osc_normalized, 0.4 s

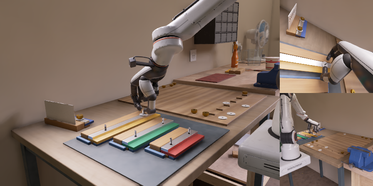R 523 248 39, 0 0 -100, 94 -34 0, 18, tips 24 39 155, 24 93 157, 9 63 92, -14 59 81, -32 59 74. Camera -38 858 317, 67 -71 -24, -73 -68 -4

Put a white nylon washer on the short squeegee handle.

[-0.076, -0.061, 0.298, -0.004, 0.001, -0.159, 0.74, -0.003, -0.006, 0.000, 0.000, 0.006, 0.000, 0.000, -0.006, 0.049, 0.001, -0.002, 0.032, 0.002, -0.007, 0.032]
